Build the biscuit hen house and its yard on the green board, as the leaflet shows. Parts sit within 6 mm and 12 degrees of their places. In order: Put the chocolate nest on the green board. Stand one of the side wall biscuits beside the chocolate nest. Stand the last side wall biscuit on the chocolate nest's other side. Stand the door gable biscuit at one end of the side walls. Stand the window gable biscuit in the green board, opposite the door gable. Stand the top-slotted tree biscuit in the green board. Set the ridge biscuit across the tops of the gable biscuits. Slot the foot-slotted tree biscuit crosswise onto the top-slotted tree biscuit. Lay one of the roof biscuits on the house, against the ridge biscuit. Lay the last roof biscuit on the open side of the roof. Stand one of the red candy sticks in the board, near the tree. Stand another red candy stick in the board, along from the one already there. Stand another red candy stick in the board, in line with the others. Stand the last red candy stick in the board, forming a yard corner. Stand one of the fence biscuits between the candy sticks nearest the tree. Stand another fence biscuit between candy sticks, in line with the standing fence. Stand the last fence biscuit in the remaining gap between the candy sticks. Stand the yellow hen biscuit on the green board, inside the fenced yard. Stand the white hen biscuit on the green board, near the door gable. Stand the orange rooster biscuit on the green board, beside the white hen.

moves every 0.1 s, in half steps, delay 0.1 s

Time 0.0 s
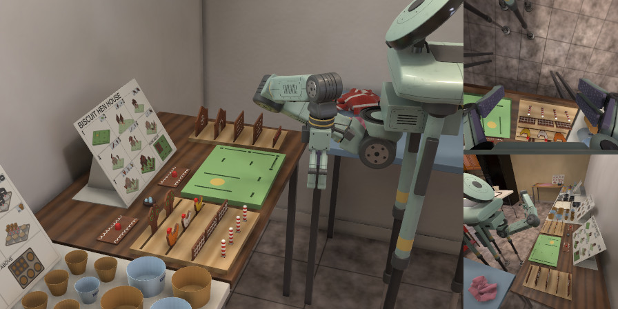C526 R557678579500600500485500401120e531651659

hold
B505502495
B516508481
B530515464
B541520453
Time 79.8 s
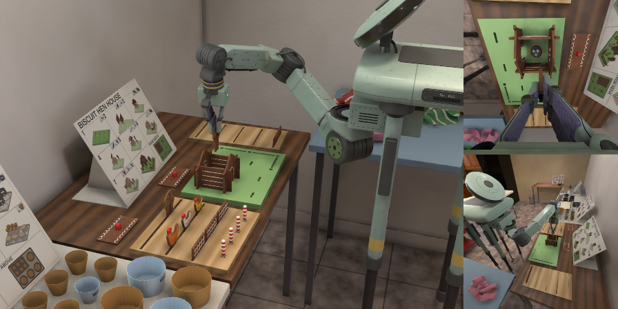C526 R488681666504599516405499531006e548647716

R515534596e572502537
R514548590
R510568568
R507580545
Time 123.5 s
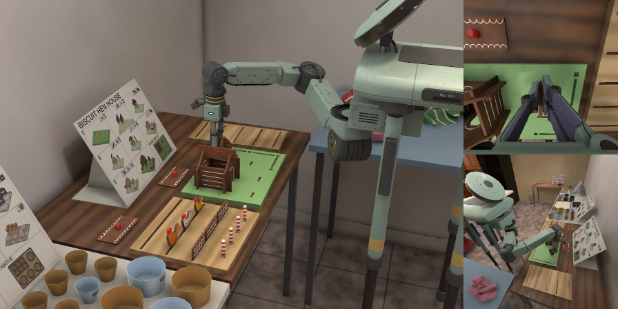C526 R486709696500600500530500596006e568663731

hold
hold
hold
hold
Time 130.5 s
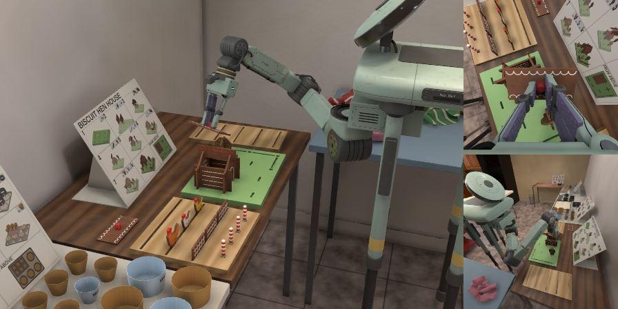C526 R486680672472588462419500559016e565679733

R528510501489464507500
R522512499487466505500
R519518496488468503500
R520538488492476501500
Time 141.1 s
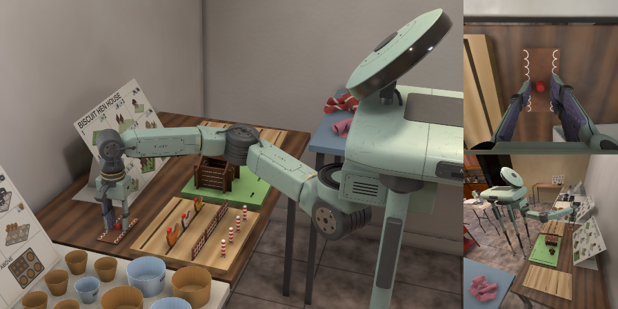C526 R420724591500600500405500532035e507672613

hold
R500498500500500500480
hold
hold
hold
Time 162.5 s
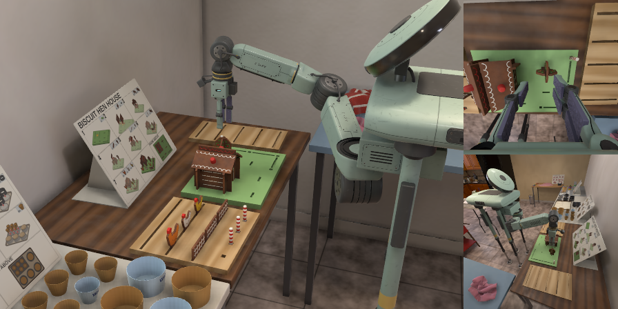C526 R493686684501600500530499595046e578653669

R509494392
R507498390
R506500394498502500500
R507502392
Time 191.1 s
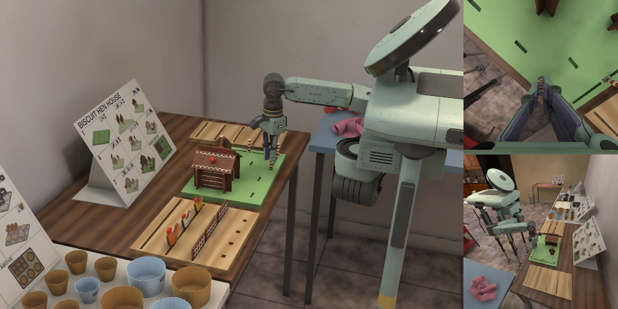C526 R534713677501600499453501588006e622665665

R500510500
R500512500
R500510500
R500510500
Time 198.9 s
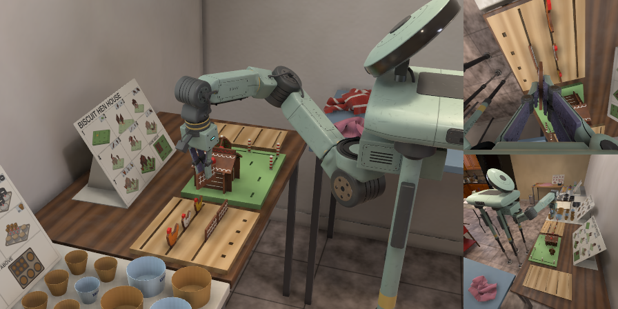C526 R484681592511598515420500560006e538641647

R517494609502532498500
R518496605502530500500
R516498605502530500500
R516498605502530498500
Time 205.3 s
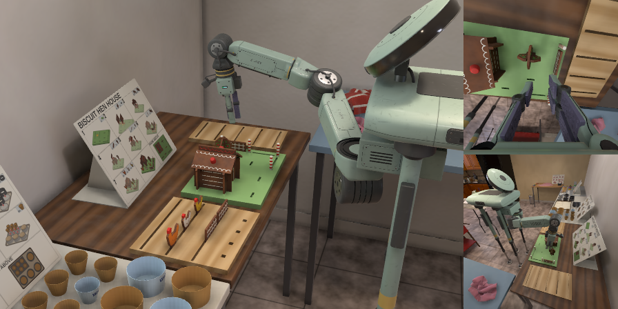C526 R501685695517598501510498600037e573648666

R486492396498462500500
R487496390498464500500
R487500392498464500500
R486502394498464500500
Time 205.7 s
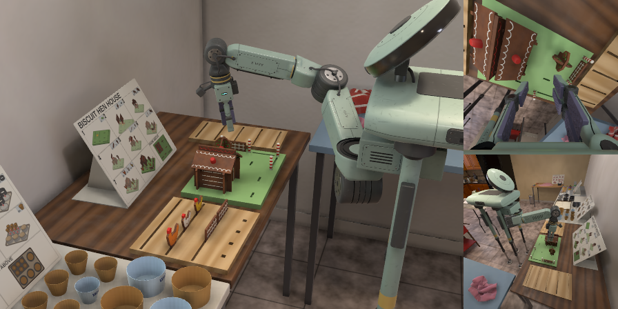C526 R498684673517598506482497598045e575645664

R485506389496464500500
R487508390496464500500
R485510387498464500500
R485512389498464500500
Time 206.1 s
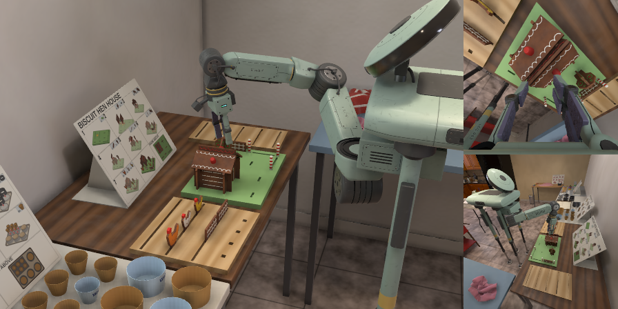C526 R495685649515598509455498590045e571644663

R485514389498464500500
R487516392498464500500
R487516392498464500500
R486520394498464498500
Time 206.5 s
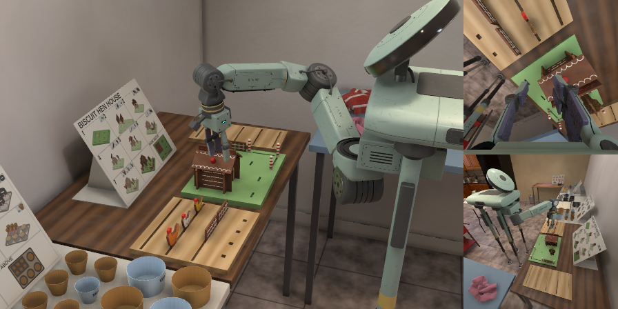C526 R492688626512598513433498574045e561643660

R485522391498464498500
R486524398498464500500
R489524408498464500500
R489526420498462500500
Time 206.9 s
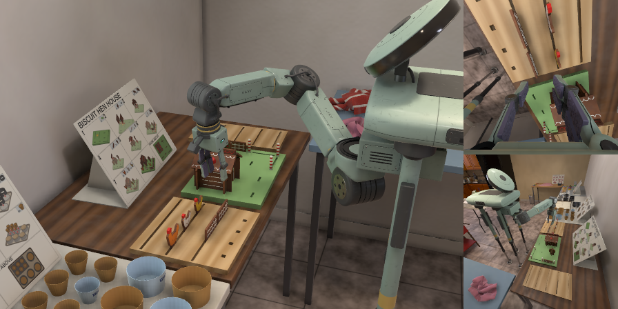C526 R489693603509598516416499553045e546644654

R492528435498466500500
R491540437498476500500
R492554435498488502500
R494562449
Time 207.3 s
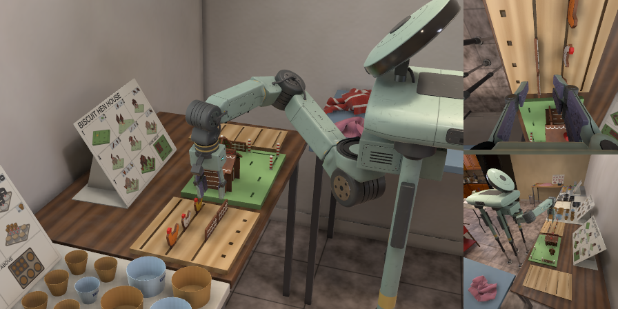C526 R487700588506598517406500534045e536647649

R497556473
R499534492
hold
R500500500
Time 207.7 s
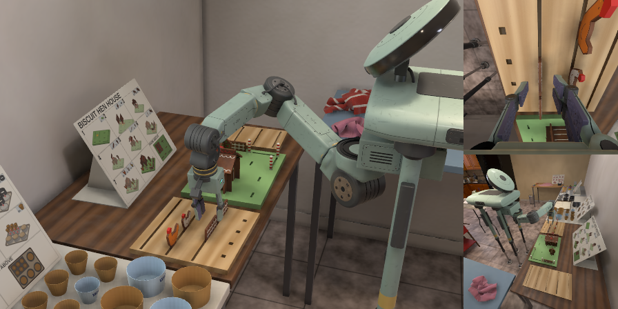C526 R486710583506598517406500534045e532650648

hold
R500502500500500500497
R500512500
R502522500500500500494
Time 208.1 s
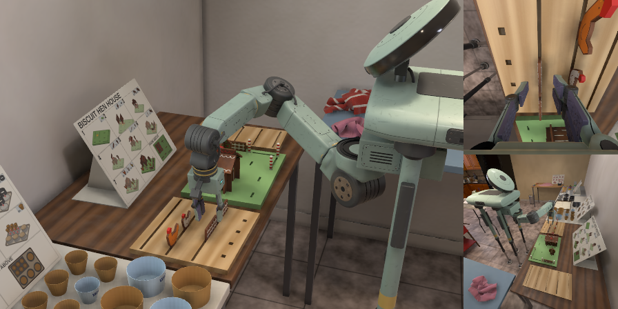C526 R486711583506598517406500534042e532650648

R502526500
R500528500500498500497
R500526500
R502522498500500500497
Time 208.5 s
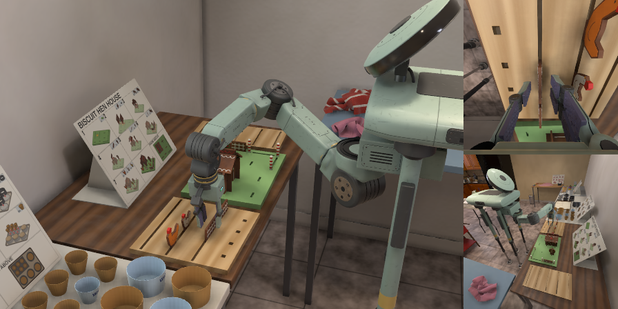C526 R486717583506598517405500533036e531653649

R500516500
R500512500
hold
R500502500
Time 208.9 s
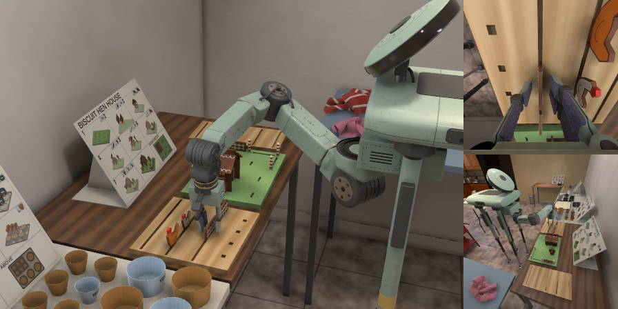C526 R486720583506598517406500533033e531654649

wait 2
R500500500500500500503
R500498498500500500506
hold
R500498500500500500506
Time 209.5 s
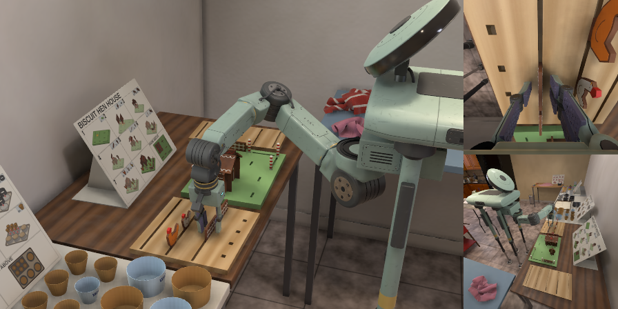C526 R486719583506598517406500533039e531654649

hold
R500500500500500500503
R500502500
hold
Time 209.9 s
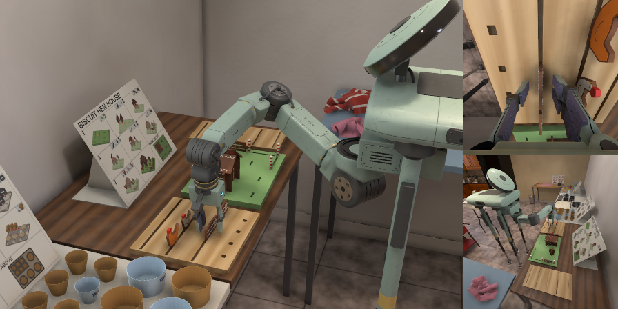C526 R486719583506598517406500533045e531653649

R500502500
hold
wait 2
R500498500500500500497
R500498500500500500494
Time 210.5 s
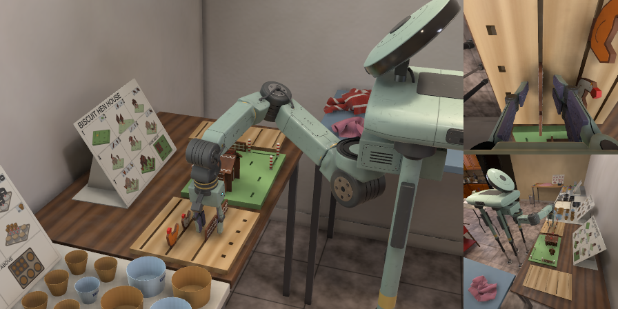C526 R486720583506598517406500533045e531654649

R500498500
R500498500500500500497
hold
R500502500500500500497
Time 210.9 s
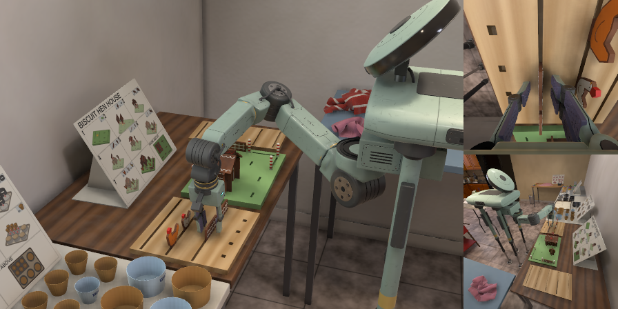C526 R486719583506598517406500533036e531653649

hold
R500502500
hold
hold
R500500500500500500503
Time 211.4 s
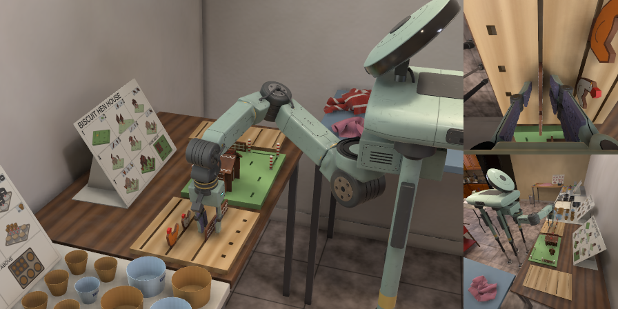C526 R486720583506598517406500533033e531654649

R500498500500500500506
hold
R500498500
R500500500500500500503
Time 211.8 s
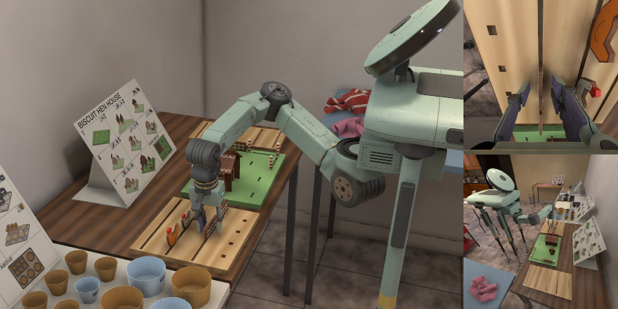C526 R486719583506598517406500533039e531653649

R500502500500500500506
hold
R500502500
hold
hold
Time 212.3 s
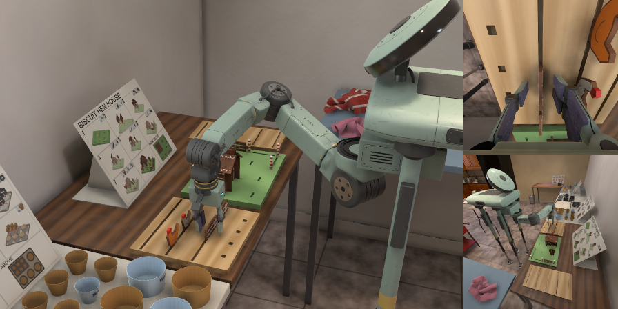C526 R486720583506598517406500533045e531654649

hold
R500500500500500500497
R500498500500500500494
hold
R500498500500500500496
hold
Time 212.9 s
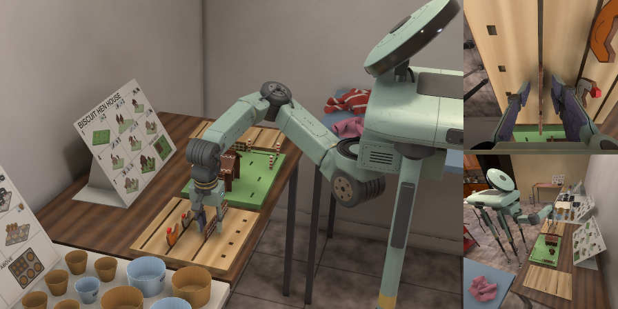C526 R486719583506598517406500533038e531654649

R500500500500500500497
R500502500
hold
R500502500
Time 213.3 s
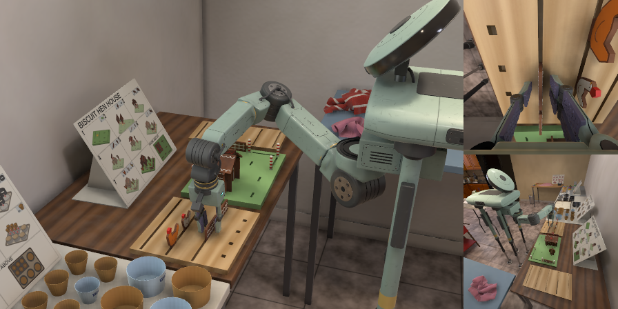C526 R486720583506598517406500533033e531654649

hold
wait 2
R500498500500500500503
R500498500500500500506
R500498500
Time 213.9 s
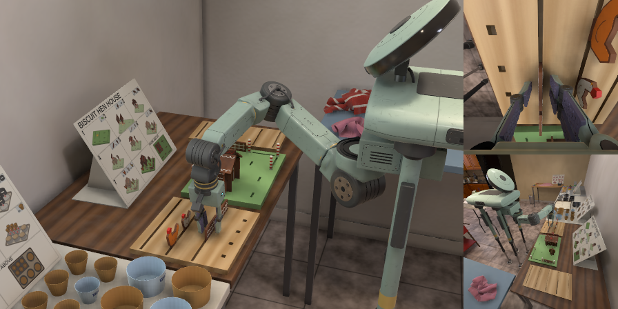C526 R486719583506598517406500533037e531654649

R500498500500500500503
hold
R500500500500500500503
R500502500
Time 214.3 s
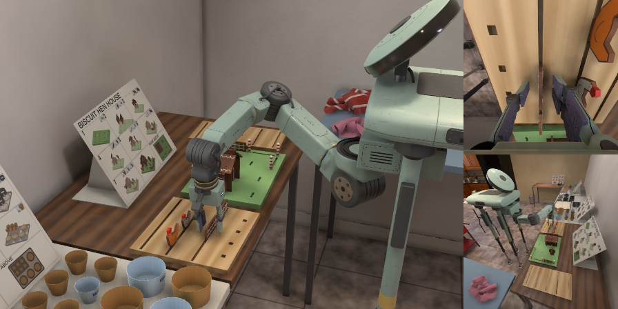C526 R486719583506598517406500533043e531653649

R500504500
hold
hold
hold
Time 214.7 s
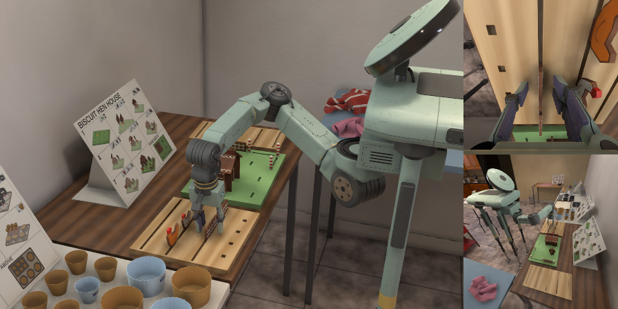C526 R486720583506598517406500533045e531654649

R500498500500500500497
R500498500500500500494
R500498500
R500498500500500500497
hold
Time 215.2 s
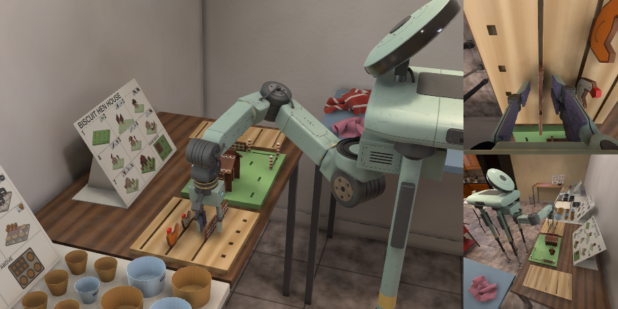C526 R486719583506598517406500533038e531653649

R500500500500500500497
R500502500
R500504500
hold
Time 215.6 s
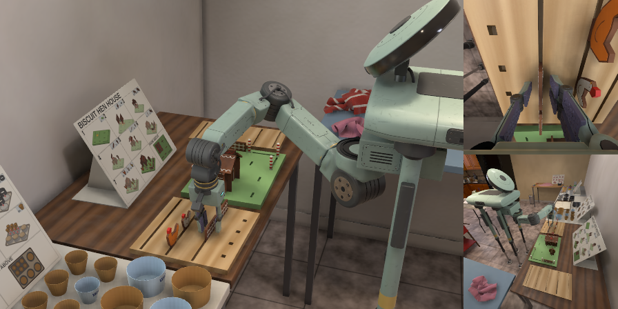C526 R486719583506598517406500533033e531654649

hold
hold
R500498500500500500503
R500498500500500500506
R500498500
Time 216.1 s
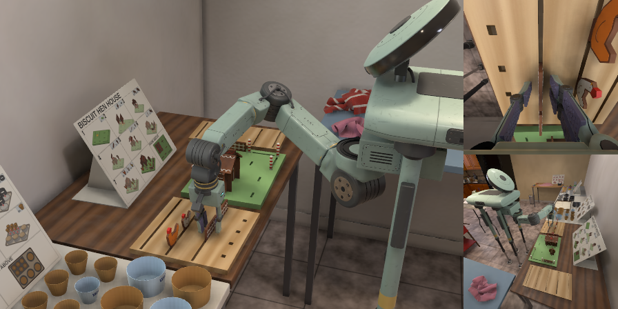C526 R486719583506598517406500533038e531654649

R500498500500500500504
hold
R500500500500500500503
R500502500
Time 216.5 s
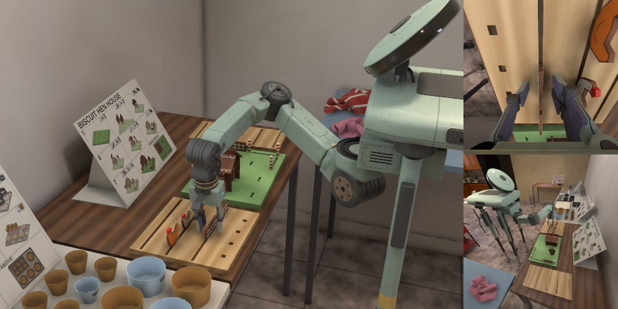C526 R486719583506598517406500533045e531653649

R500504500
hold
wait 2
R500498500500500500497
R500498500500500500494
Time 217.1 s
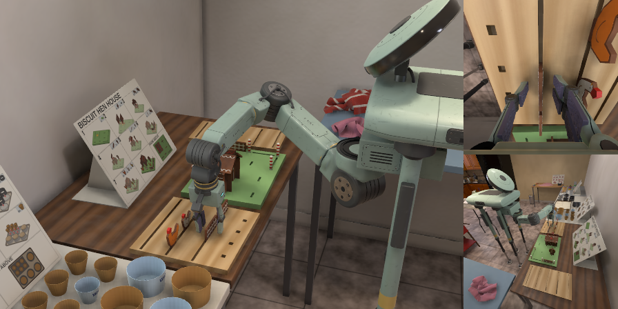C526 R486720583506598517406500533045e531654649

R500498500
R500498500500500500494
hold
R500500500500500500497
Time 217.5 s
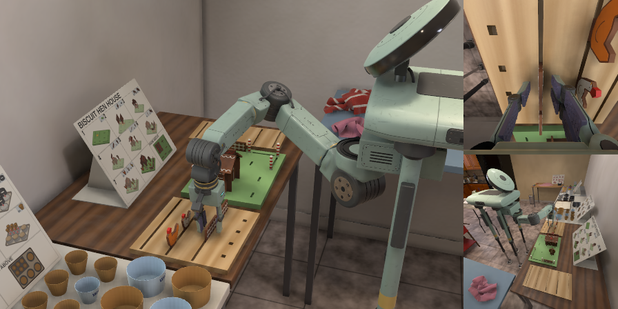C526 R486719583506598517406500533036e531653649

R500502500
hold
R500502500
hold
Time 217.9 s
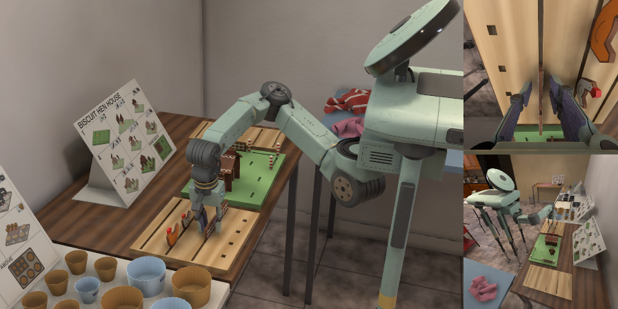C526 R486720583506598517406500533033e531654649

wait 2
R500500500500500500503
R500498500500500500506
hold
R500498500500500500503
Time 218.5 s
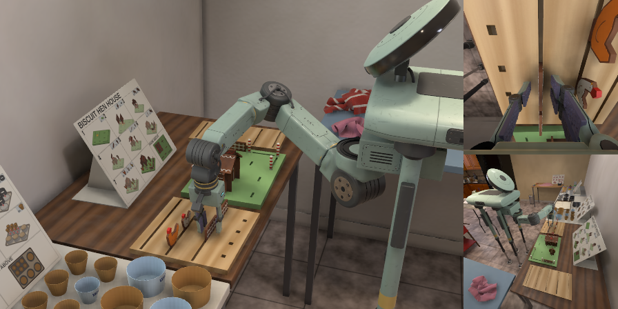C526 R486719583506598517406500533039e531654649

hold
R500500500500500500503
R500502500
hold
